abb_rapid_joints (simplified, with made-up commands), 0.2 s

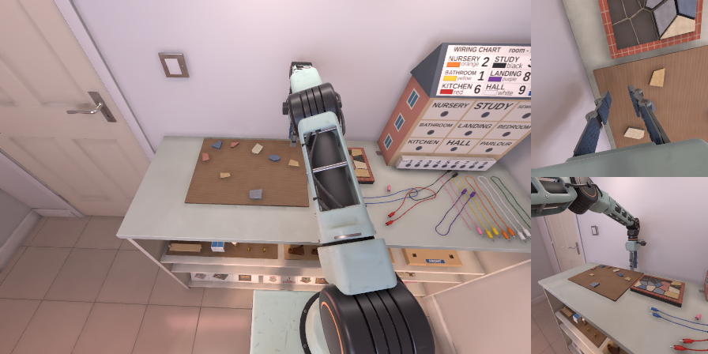R joints -11 71 -20 42 20 70 84, 716 43 72, 0 0 -100, -100 -5 0, 41. Torso joints 437. Base. Camera -4 137 707, 62 2 -78, 3 -100 0
MoveAbsJ [-10.5,70.6,-19.9,41.7,19.8,70.0,83.8], v10, fine, tool0;
g_MoveTo 40.6;
Set_torso [437.3];
Set_base [0.0,0.0,0.0];

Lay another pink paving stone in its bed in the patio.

MoveAbsJ [-10.6,70.6,-19.9,41.8,19.8,70.0,83.8], v30, fine, tool0;
Set_base [0.0,4.3,0.0];
